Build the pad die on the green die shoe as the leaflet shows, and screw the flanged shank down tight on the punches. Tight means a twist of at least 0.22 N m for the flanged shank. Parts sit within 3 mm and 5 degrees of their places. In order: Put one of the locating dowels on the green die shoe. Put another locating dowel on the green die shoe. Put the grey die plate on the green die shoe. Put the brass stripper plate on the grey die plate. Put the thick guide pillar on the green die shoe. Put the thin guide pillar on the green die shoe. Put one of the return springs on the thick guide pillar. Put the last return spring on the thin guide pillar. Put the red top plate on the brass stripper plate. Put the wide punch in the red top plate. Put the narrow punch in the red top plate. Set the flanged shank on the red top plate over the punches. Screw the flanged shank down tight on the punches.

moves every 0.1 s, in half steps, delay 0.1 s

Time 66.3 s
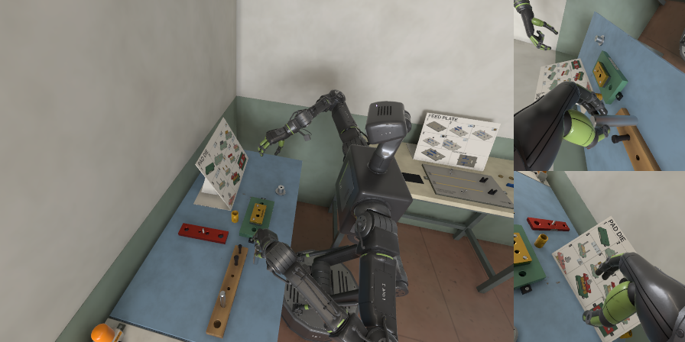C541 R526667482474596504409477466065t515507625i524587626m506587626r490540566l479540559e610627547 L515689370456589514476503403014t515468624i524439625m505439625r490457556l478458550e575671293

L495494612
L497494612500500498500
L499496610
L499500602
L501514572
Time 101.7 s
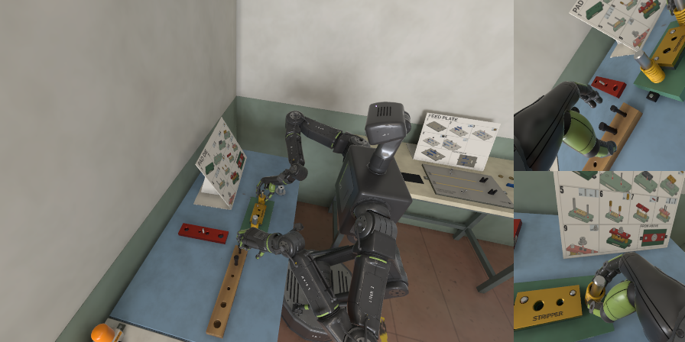C541 R521707447470591470427498568026t515525624i524566625m507566625r490543556l478542551e558644517 L508696373474596503573522436070t515496624i523411625m506411626r490460566l478461559e577679295

R502498502t500510498i499494498m500497499 L488498507502492500500
Rt500503499i499498499m500499499 L473500515506484500500
R502498502t500499500i500501500m500501500 L461502520510474500500
R502492502t500497500i500503500m500503500 L455504524512468503500
R502470502t500495500i500505500m500505500 L451502526512466503500
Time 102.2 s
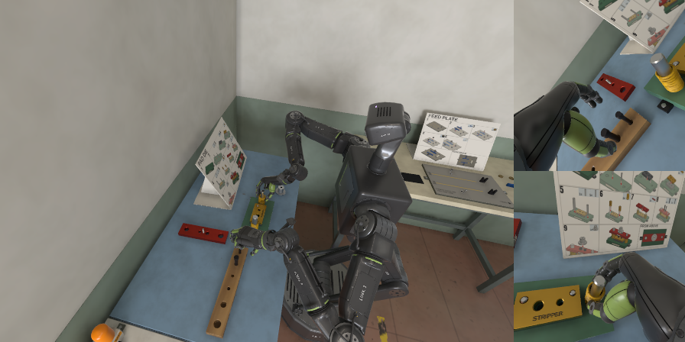C541 R520707447471591471427499568030t515523624i524568625m507568625r490543556l478542551e558644517 L499697377473596505584526452070t515496624i523411625m506411626r490460566l478461559e569688304

R502444502t500491500i500511500m500510500r500498503l500499501 L451502526512466503500
R506418504t500493500i500508500r500499503l501498506e516444511 L449502526512466503500
R508406506500496500500t500497500r500498506 L449502526512466503500
R510432506504484498500r500500504l500499503 L449502524512464503500
R510472508510472496500l500500502 L449504526512464503500
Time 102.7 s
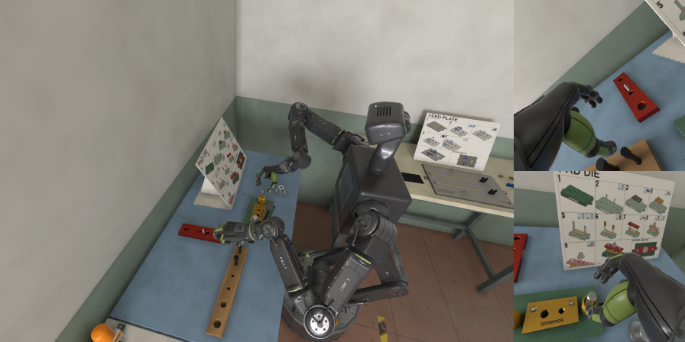C541 R522688448472591470424498564047t515516624i524577625m507577625r490541562l479539557e563632521 L484698383470595507594531485070t515496624i523411625m506411626r490460566l478461559e558698321

R508492510512468497500r500500502l500500502 L451504526512466503500
R507496512512466497500r500500502 L451504526512466503500
R512498511510464496500l500500502 L457504522510466502500
R514498511510464496500r500500502e533494528 L467504520510466502500
R514500511512466499500 L473504519512464503500
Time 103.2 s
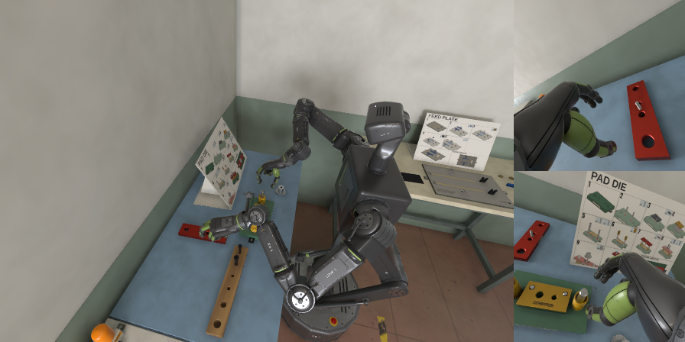C541 R524688452485595474407495536046t515516624i524577625m507578625r490541564l478539559e571631529 L471700390466594507593532519070t515496624i523411625m506411626r490460566l478461559e550702339

R512502511512466499500r500499501 L477506519512464503500
R512502511510466496500r500499501 L481506517510466500500
R512500511510464496500 L483506517510466496500
R512502511512464497500 L485506517510466494500
R514502511512466497500 L489506516508466494500
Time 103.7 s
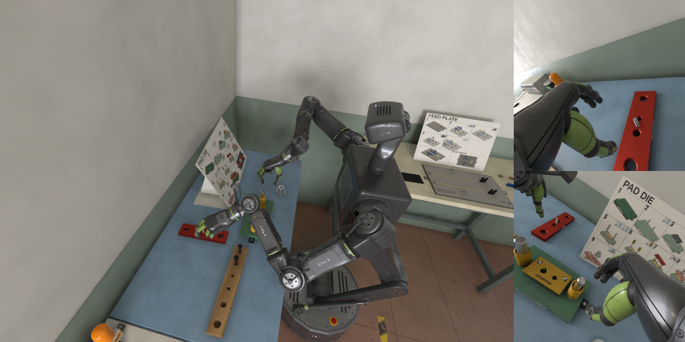C541 R527689455495598482400496503046t515516624i524577625m507578625r490540566l478539559e579631536 L465702395466594505581527552070t515496624i523411625m506411626r490460566l478461559e546703355

R514502511512466497500 L491506514508466494500
R514502509512464497500e520494509 L491508514510464492500
R512502509512464497500e518492509 L491506514510464492500
R512502509512466497500 L493506512508466494500
R514502509512466497500 L495508512508466494500
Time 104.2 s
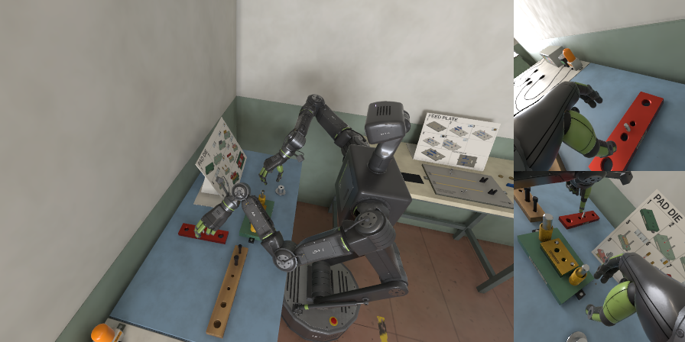C541 R531690458503600493405501470046t515516624i524577625m507578625r490540566l478539559e584630539 L462705399470595503561516578070t515496624i523411625m506411626r490460566l478461559e542698370

R514502509512466499500 L497508512510466494500
R514504509510464498500 L497508512510466494500
R514504509510464500500 L498506510510466494500e482466535
R516504509510466504500 L498506510508466492500e479458527
R516504509508466508500 L500506510508468492500e479458523
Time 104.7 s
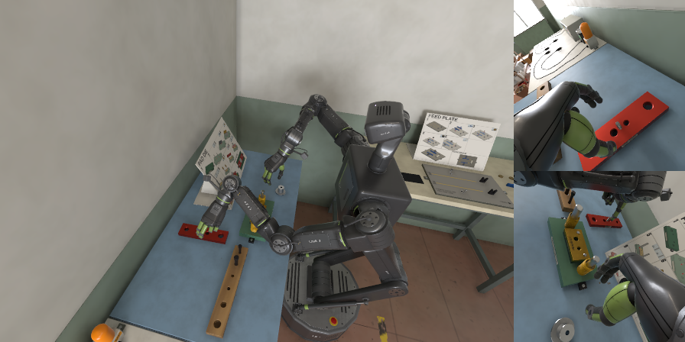C541 R534691462503600505420505441046t515516624i524577625m507578625r490540566l478539559e588631541 L461708402475597503533505594070t515496624i523411625m506411626r490460566l478461559e538690381

R516504509506464510500 L502504508508472496500e483464517
R516504509506464510500 L502502504506480498500e488472509
R518504509508466510500 L502500500502490498500
R518504509508466510500
R516504509506466510500
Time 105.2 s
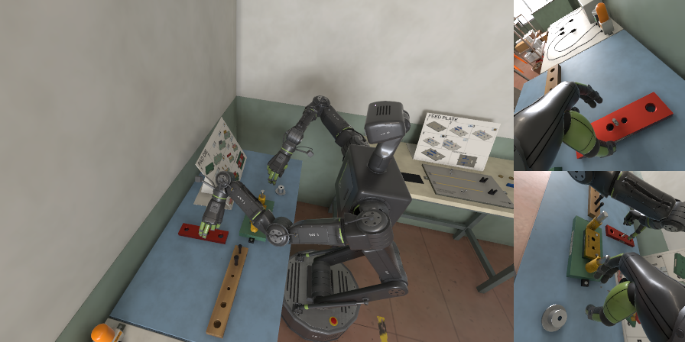C541 R538693465491599510443503418046t515516624i524577625m507578625r490540566l478539559e594634545 L461709404477597503517501598070t515496624i523411625m506411626r490460566l478461559e535685383

R516506511506464510500
R516506511508464510500
R516504511508466510500
R516504509506466510500e522506509
R516506511506464510500e520508507
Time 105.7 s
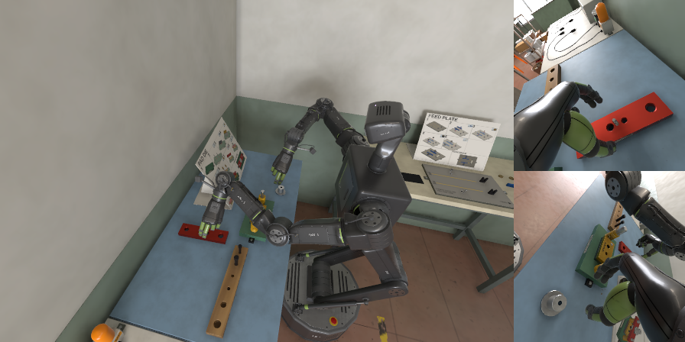C541 R541695469477597511473504404046t515516624i524577625m507578625r490540566l478539559e600638547 L461709404477597503518501598070t515496624i523411625m506411626r490460566l478461559e535685383

R516506511508464510500e520508509
R516506511508466510500
R516506511508466510500
R516506511506464510500
R516506511506464510500
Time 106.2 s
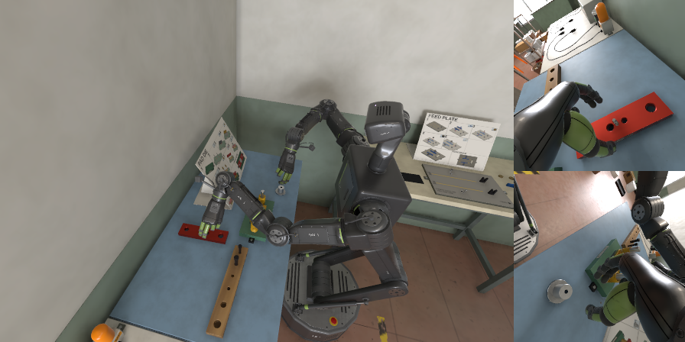C541 R545697472465593507506509401046t515516624i524577625m507578625r490540566l478539559e606641549 L461709404477597503518501598070t515496624i523411625m506411626r490460566l478461559e535685383

R514504511506468510500
R512504509506474508500
R510502506504480506500
R506500502502488504500
hold
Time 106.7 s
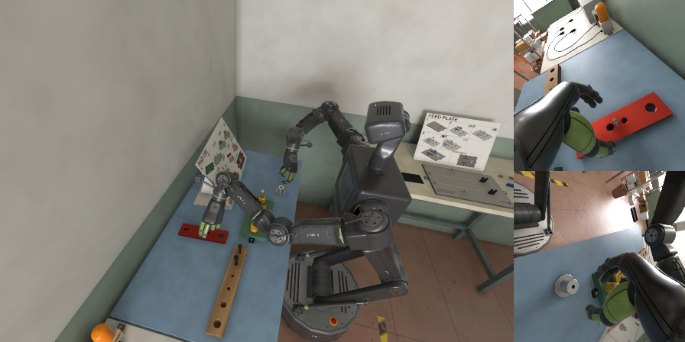C541 R547698475457590501526514405046t515516624i524577625m507578625r490540566l478539559e609643550 L461709404477597503518501598070t515496624i523411625m506411626r490460566l478461559e535685383

hold
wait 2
R502498496
R502498494
hold
hold
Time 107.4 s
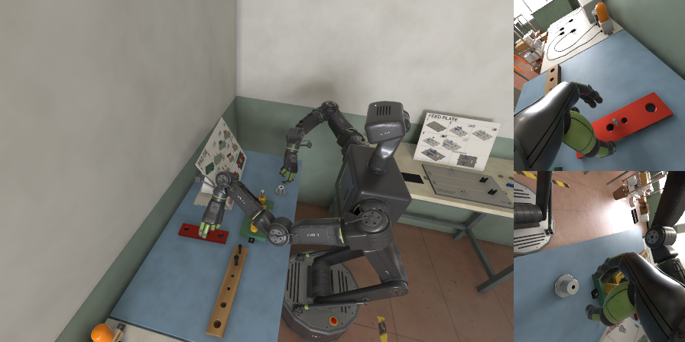C541 R547698474457590501527514405046t515516624i524577625m507578625r490540566l478539559e608643550 L461709404477597503518501598070t515496624i523411625m506411626r490460566l478461559e535685383

hold
L494514500502500500500t500499500i500502500m500502499e496494500
L486530501e494488498
L486536499m500501500e494490498
L490538500t500499500e494492498
L492538500e496494498
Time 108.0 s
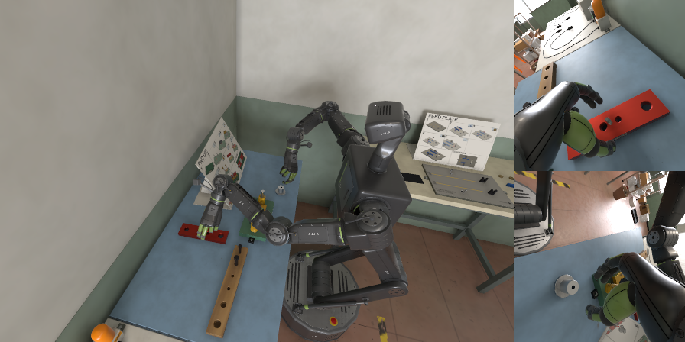C541 R547698474457590501527514405046t515516624i524577625m507578625r490540566l478539559e608643550 L458716404477597504518500598068t515495624i523412625m506412625r490460566l478461559e534683382

L494532500e496492500
L498518498
hold
L502498498
hold
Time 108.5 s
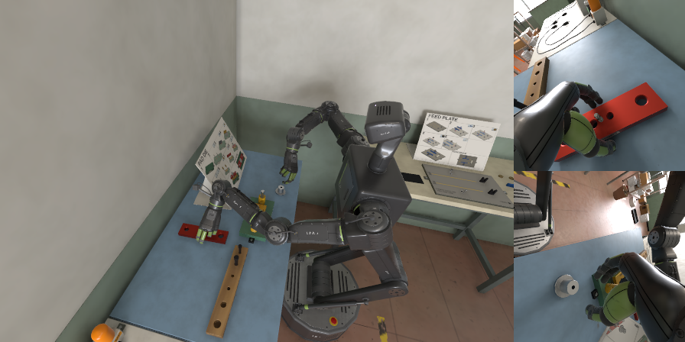C541 R547698474457590501527514405046t515516624i524577625m507578625r490540566l478539559e608643550 L457722405477597504518500598067t515494624i523412625m506412625r490460566l478461559e534682382

hold
hold
hold
L502498500m501500500
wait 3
Lt500494500i500506500m499505500
hold
Li500506500m500505500
Lt500495500i500501500m500505500
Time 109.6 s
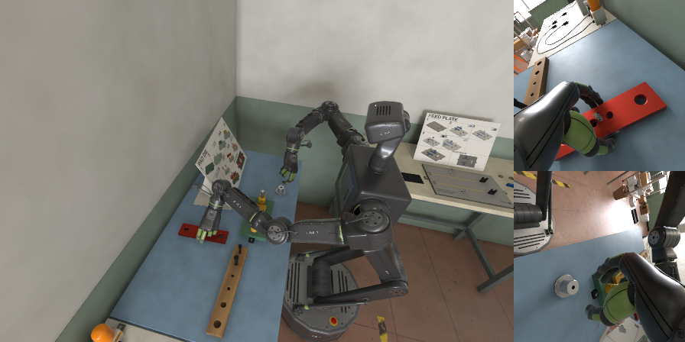C541 R547698474457590501527514405046t515516624i524577625m507578625r490540566l478539559e608643550 L457722405477597504518500598058t515490624i523417625m506416625r490460566l478461559e534682382

Lt500496500m500505500
Lt500496500m500501500
Lt500501500i500501500
Lt500489499i500506500m500506499r500500499l501500499
Lt501478496i499512499m500512497r500500497l501500497
Lt502470493i499516498m499516496
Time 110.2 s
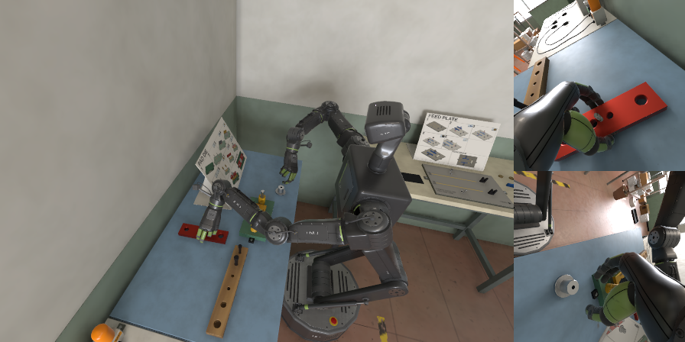C541 R547698474457590501527514405046t515516624i524577625m507578625r490540566l478539559e608643550 L457722405477597504518500598052t515485624i524418625m507418625r490460565l479461558e534682382

L502484498500504502500r500500497
L502458498500512502500t502470493i499517498m499517496r500500497l500500498
L502428496500522500500l500500498
L506404498500530500500r500500497l501499498
L512398503502536500500r500500497l501499498
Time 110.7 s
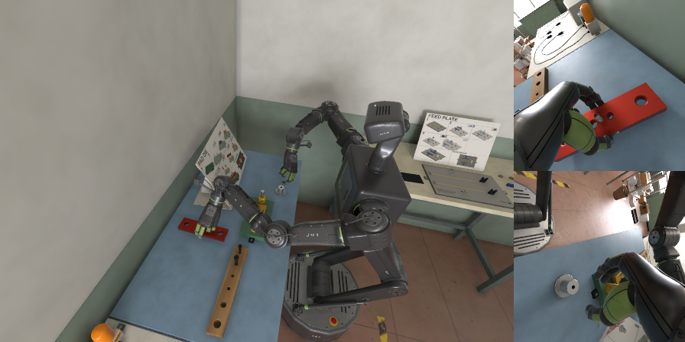C541 R547698474457590501527514405046t515516624i524577625m507578625r490540566l478539559e609643550 L457709405478597507533500595050t515485624i524420625m506420625r490460561l479460555e532682377

L518404507502538500500
L522420509500536500500t503469492r500499498l500500498e490482467
L521440511500536500500
L523458513500538500500e496492468
L527468515500538500500r499499499l500499499e496492464
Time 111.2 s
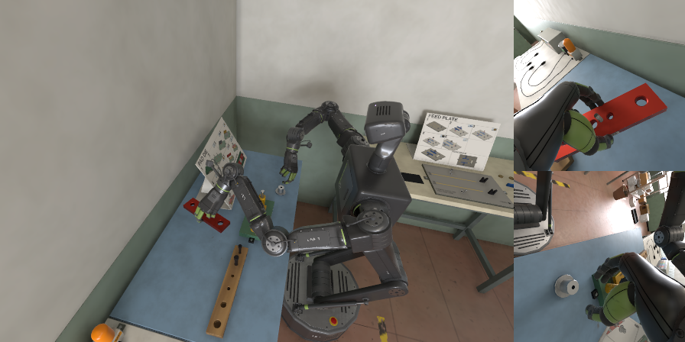C541 R547698474457590501526514405046t515516624i524577625m507578625r490540566l478539559e609643550 L463690409482597515564500577050t515485624i524420625m506420625r490459558l479460552e530679368

L531472518500536500500e498494468
L537478522500536500500e501502476
L543482524500536500500r500499499l500499499
L547486524502538500500
L551488522502538500500
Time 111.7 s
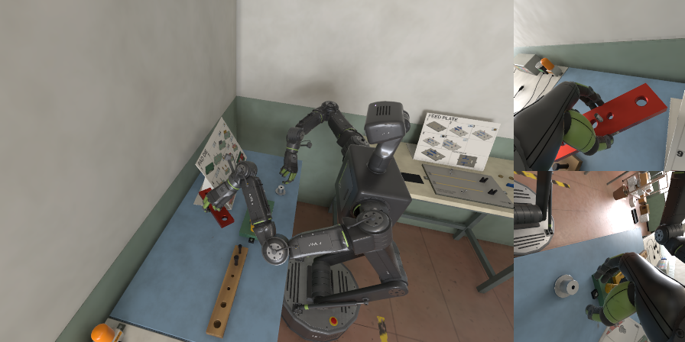C541 R547698474457590501527514405046t515516624i524577625m507578625r490540566l478539559e609643550 L473686416488597520587501550050t515485624i524420625m506420625r490458556l478458551e530680361

L557488521500536500500
L563490519500536500500
L569490519500536500500
L575492518500538500500e503502474
L579492518500538500500e496480458
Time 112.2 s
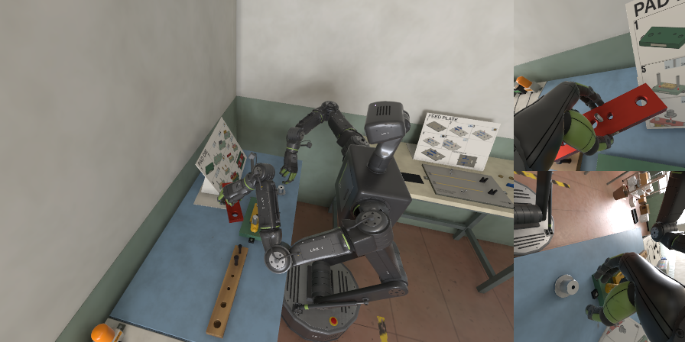C541 R547698474457590501527514405046t515516624i524577625m507578625r490540566l478539559e609643550 L491685422495597522599502517050t515485624i524420625m506420625r490458556l478458551e532684355

L581492516500536498500e492464450
L581492516500536498500e490454451
L575496516500536500500e492454456
L565500513500536498500e498468466
L552510508502526498500e503490476
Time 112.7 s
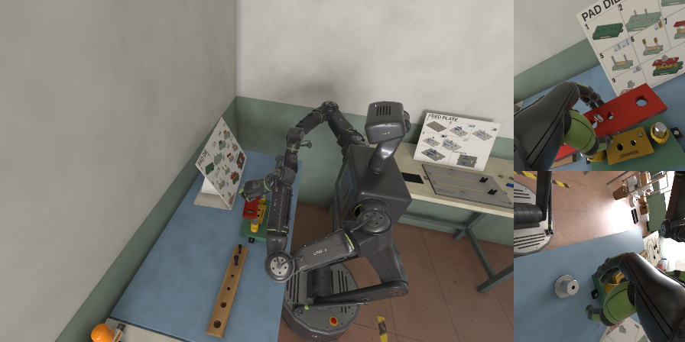C541 R547698474457590501527514405046t515516624i524577625m507578625r490540566l478539559e608643550 L513685427503598522598501482050t515485624i524420625m506420625r490458556l478458551e531674344

L534530506502512498500e509514486
L518532501e508520492
L508514498
hold
hold
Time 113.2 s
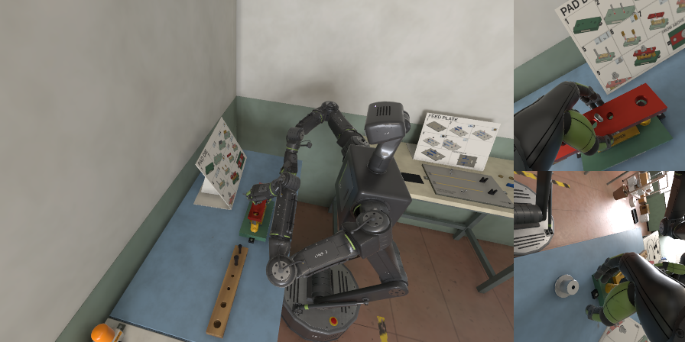C541 R547698474457590501527514405046t515516624i524577625m507578625r490540566l478539559e608643550 L517691428505597522597500477050t515485624i524420625m506420625r490458556l478458551e532677342

hold
L498500498502500500500
L496504498504500498500
L498510498
L502514498
L502508498
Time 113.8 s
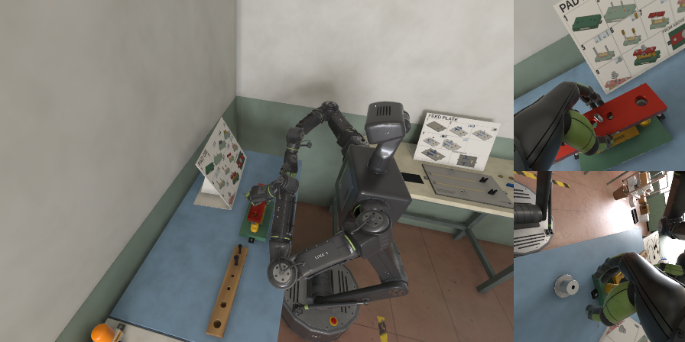C541 R547698474457590501527514405046t515516624i524577625m507578625r490540566l478539559e608643550 L517694428506597524597500477050t515485624i524420625m506420625r490458556l478458551e534679340

hold
hold
L502510496
L502526498t504469492i498516497r500499499
L502530498
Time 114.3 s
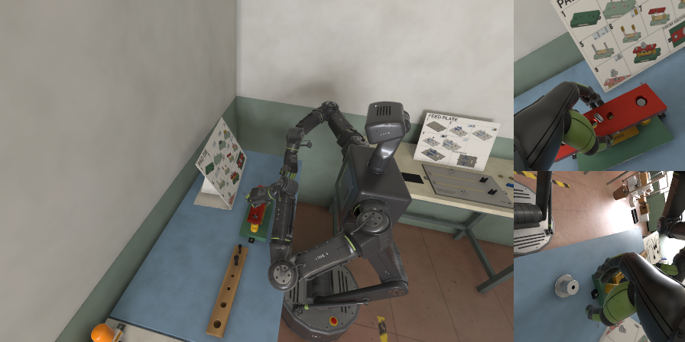C541 R547698474457590501527514405046t515516624i524577625m507578625r490540566l478539559e608643550 L517697428506597524597500477050t515485624i524420625m506420625r490458556l478458551e534679340

L500526498m500515497
L502514498
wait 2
L502498498t502477495i499512498m500512497
Lt501492499i500504499m500504499
L502496498t500501500i500499500m500499500
L502492498t500503500i500497500m500497500
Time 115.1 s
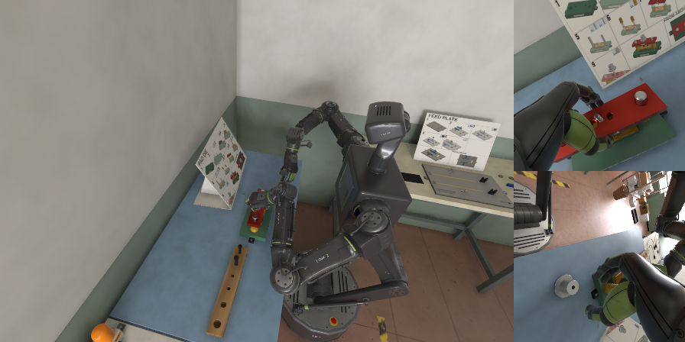C541 R547698474457590501527514405046t515516624i524577625m507578625r490540566l478539559e608643550 L517702428506597524597500477052t515486624i523419625m506419625r490457556l478458551e536683339

L502470498t500505500i500495500m500495500
L502444496t500509500i500491500m500492500r500501504l500502504
L496426490498500504500t500507500i501495500m500495500r500501503l500501503
L487424479498500508500t500503500i501499500m500499500r500502507l501502506e482450495
L474452461497500520500r500501504l500500503e500464468
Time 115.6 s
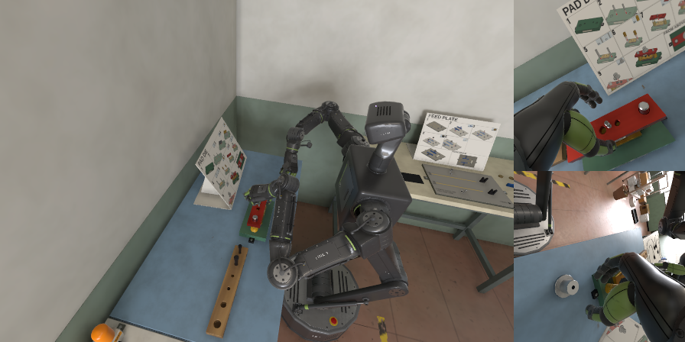C541 R547698474457590501527514405046t515516624i524577625m507578625r490540566l478539559e608643550 L515687426503597523597503477068t515495624i523411625m506412625r490459560l478459554e532675340

L465484444494502532500t500499500i500502500l500500503
L459502434492504536500r500500502l500500502
L455506432492502536500r500500502
L457510432492502536500r500500502
L463510432492504536500r500500502l500500501
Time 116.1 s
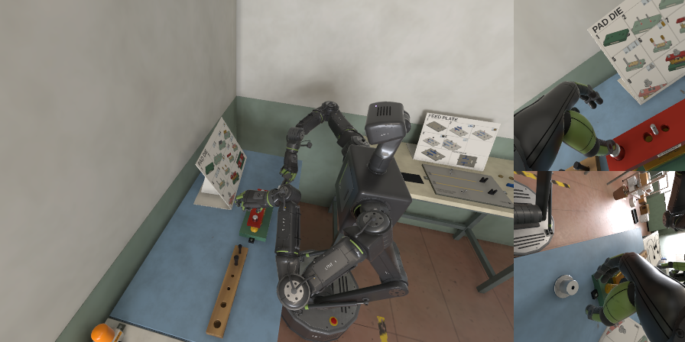C541 R547698474457590501527514405046t515516624i524577625m507578625r490540566l478539559e608643550 L503687409472595517591531474066t515494624i524413625m506413625r490459564l478460558e541674321

L469512426493506524500
L476512423492506506500l500501501
L480514419489508487500e551456436
L484516417487512473500
L490516415488514467500l501500500
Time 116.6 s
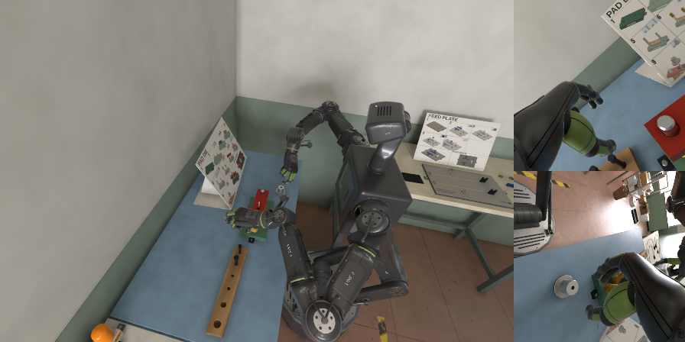C541 R547698474457590501526514405046t515516624i524577625m507578625r490540566l478539559e608643550 L496691388474596510589528463066t515494624i524413625m506413625r490459565l478461559e556666303

L496516418488512467500
L499518430487512471500
L499526446489510475500
L500538464493506486500
L501546478
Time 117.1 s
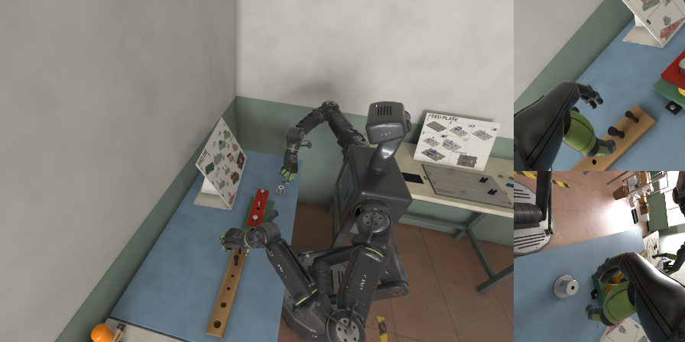C541 R547698474457590501527514405046t515516624i524577625m507578625r490540566l478539559e608643550 L495699370498600502588503453066t515494624i524413625m506413625r490459566l479461559e563661297

L502530490498500500500
hold
hold
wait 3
L502498502
hold
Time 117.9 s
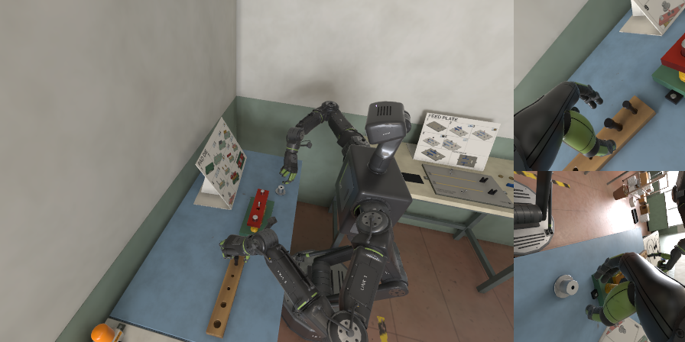C541 R547698474457590501527514405046t515516624i524577625m507578625r490540566l478539559e608643550 L495703369498600501588502453066t515494624i524413625m506413625r490459566l479461559e564662297

hold
hold
L504502500t500488500i500513500m500512500
L504506498
L504510498t500489500i500512500m500512500
L504510498t500490500
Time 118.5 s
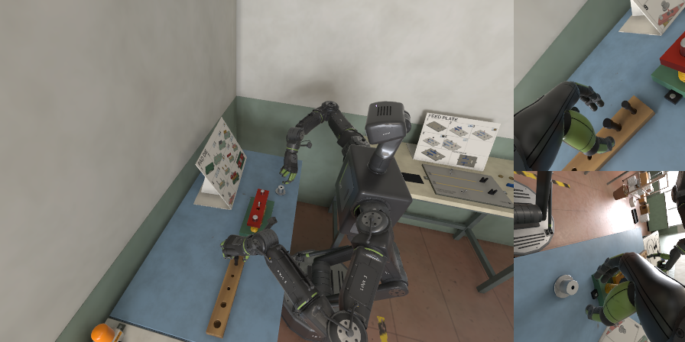C541 R547698474457590501527514405046t515516624i524577625m507578625r490540566l478539559e608643550 L495704369498600501588502453049t515486625i524423625m506422626r490459566l479461559e564662297

L504510500t500498500i500504500m500505500
L502510500t500497500i500504500m500504500
L502510500i500501500m500501500
L502510500t501492499i500503500m500504499r500500499
Lt500497500i500501500m500501500r500500501
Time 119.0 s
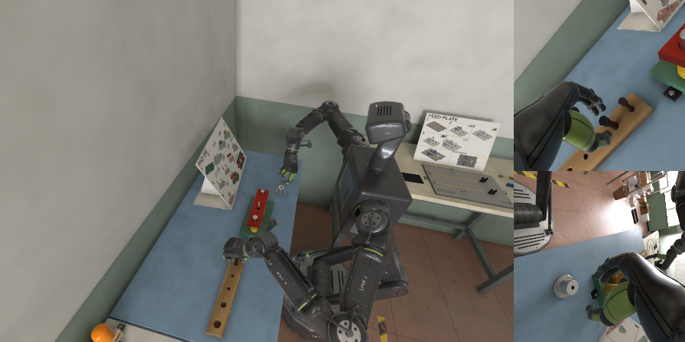C541 R547698474457590501527514405046t515516624i524577625m507578625r490540566l478539559e608643550 L496707369498600501588502453034t515478625i524430625m506429626r490459566l479461559e564663297

Lt500493499i500504500m500504499r500500499
Lt500501500i500499500m500499500r500500501
Li500499500
Lt500497500i500504500m500504500
Lt500497500i500504500m500504500
Lt500496500i500505500m500504500
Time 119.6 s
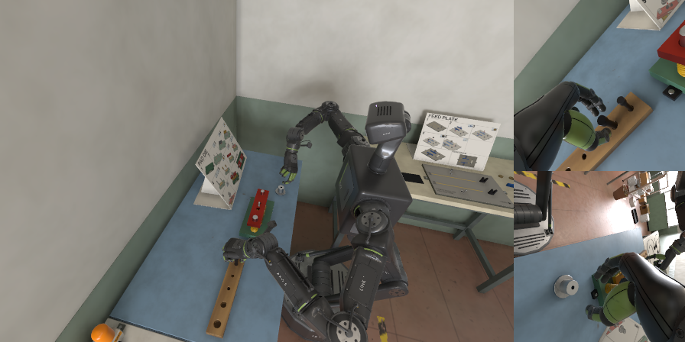C541 R547698474457590501527514405046t515516624i524577625m507578625r490540566l478539559e608643550 L496708369498600501588502453025t515473624i524433625m506433625r490459566l479461559e564663297

Lt500497500i500505500m500504500
Lt500497500m500504500
Lt500497500i500505500m500504500
Lt499497500i500505500m500504500
Lt499501500i500505500m500504500
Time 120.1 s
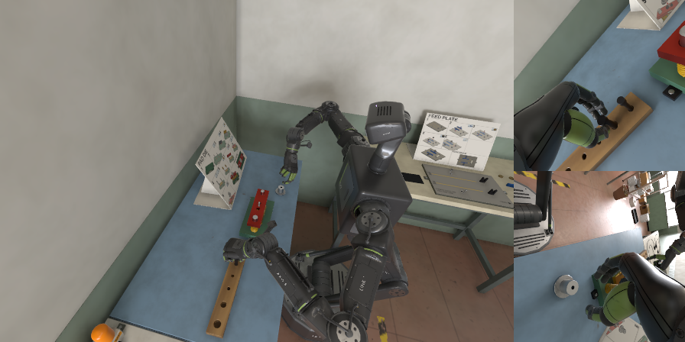C541 R547698474457590501527514405046t515516624i524577625m507578625r490540566l478539559e608643550 L496708369498600501588502453015t516469624i524439626m506439625r490459566l479461559e564663297

Li500500499m500502500
Lt501495499i499502499m500501499r500500499
Lt501488497i499503499m500502499r500500497l500500498
Lt502487497i499505499
L502496500t501489497m500504498r500500497l501500497
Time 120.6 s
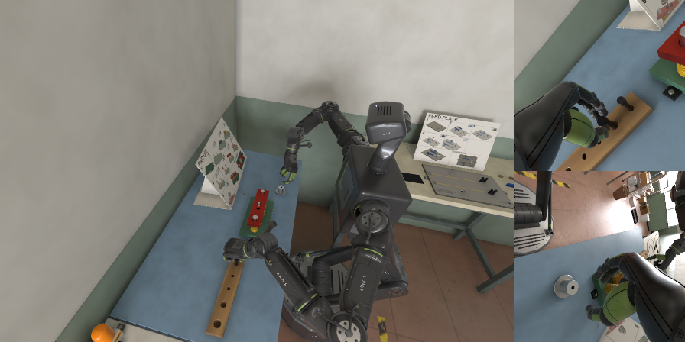C541 R547698474457590501527514405046t515516624i524577625m507578625r490540566l478539559e608643550 L496708369498600501588502453012t515468624i524441626m506440625r490459564l479461558e564663297

L502488500t501489497i499507498m500506498r500500497
L502478500l501499498
L502470500r500500497l500500498
L502464500t501488497r500500497l500500498
L502454500t501487496i499507497m500506497l500500498
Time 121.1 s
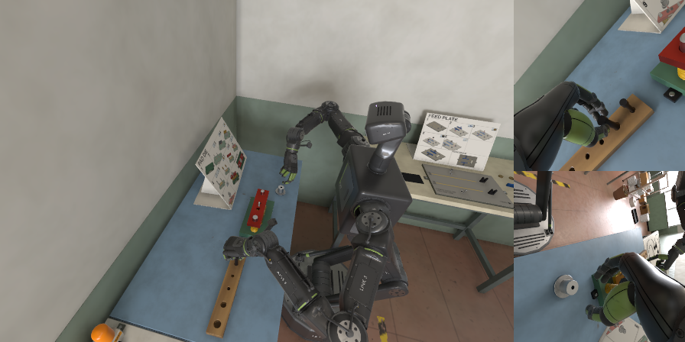C541 R547698474457590501527514405046t515516624i524577625m507578625r490540566l478539559e608643550 L496703369498600501588502453011t515467624i524441626m506441625r490460560l479460555e564662297

L502442502r500499497l500499498
L507424512l500499498
L513412527500498498500
L520418549500496498500i498506498r499499499l500499499e453482530
L527434569500496500500
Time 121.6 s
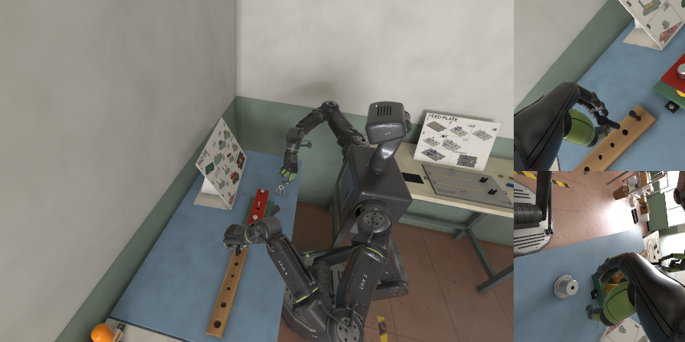C541 R547698474457590501527514405046t515516624i524577625m507578625r490540566l478539559e608643550 L497685373498600501589502454011t515467624i524442625m506441625r491459557l479459552e557658301

L534456584500496500500
L538474592500496500500t502488496r500499499l500499499
L537486596
L537490596500498500500
L539494596500496500500
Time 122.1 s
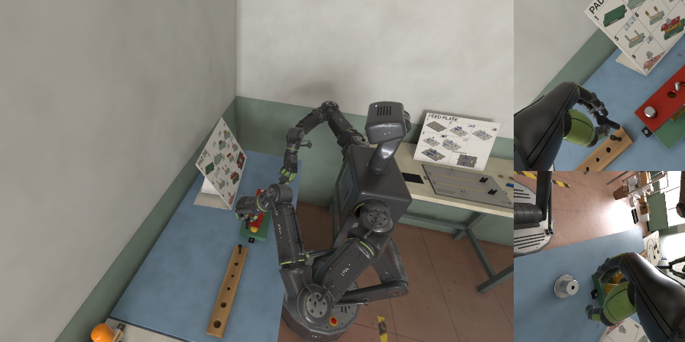C541 R547698474457590501527514405046t515516624i524577625m507578625r490540566l478539559e608643550 L506677397498600501590502457011t516467624i524441625m506441625r490458556l478458551e539657318

L539496596500496500500
L538502594500496500500e452492592
Re500492500 L532510584e464492588
L523524555500498500500
L513534525
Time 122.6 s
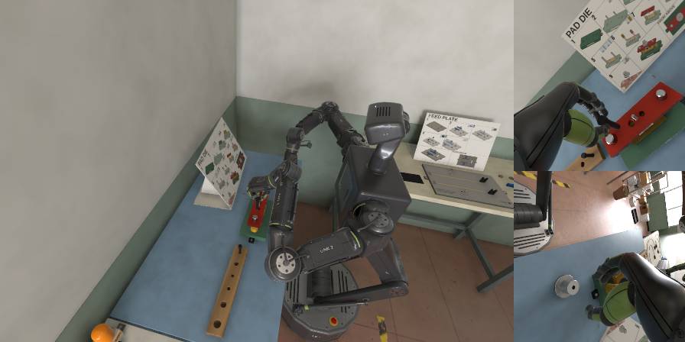C541 R547698474457590501526514405046t515516624i524577625m507578625r490540566l478539559e608642550 L515678422498600501592502460011t516467624i524441625m506441625r490458556l478458551e528657341

L506528504
hold
hold
hold
hold
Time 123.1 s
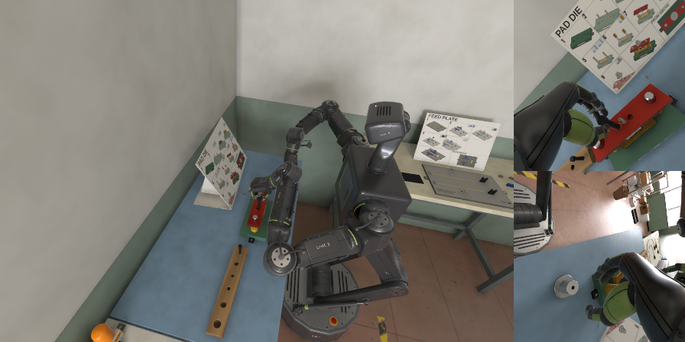C541 R547698474457590501527514405046t515516624i524577625m507578625r490540566l478539559e608642550 L516683424498600501592502461011t516467624i524441625m506441625r490458556l478458551e528659341

hold
L500498496
L500498494
hold
hold
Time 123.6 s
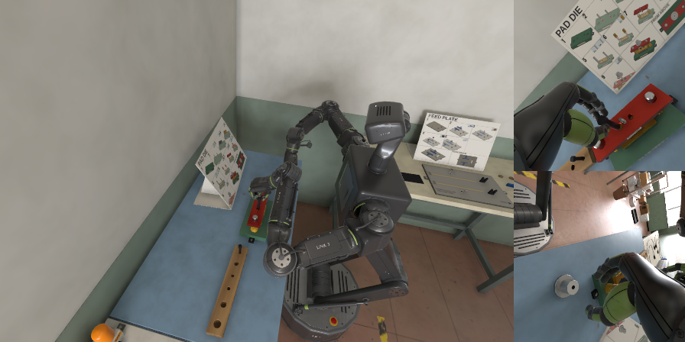C541 R547698474457590501527514405046t515516624i524577625m507578625r490540566l478539559e608642550 L516683423498600501592502461011t516467624i524441625m506441625r490458556l478458551e528659341

hold
L502504500502500502500
L500508500
L500506500
L502502500
L502508498
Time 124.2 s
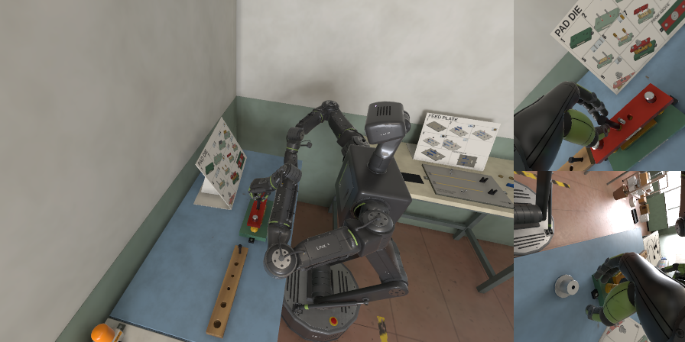C541 R547698474457590501527514405046t515516624i524577625m507578625r490540566l478539559e608642550 L516685424498600501592503461011t516467624i524441625m506441625r490458556l478458551e528660341

L502512498
L502508498
hold
hold
hold
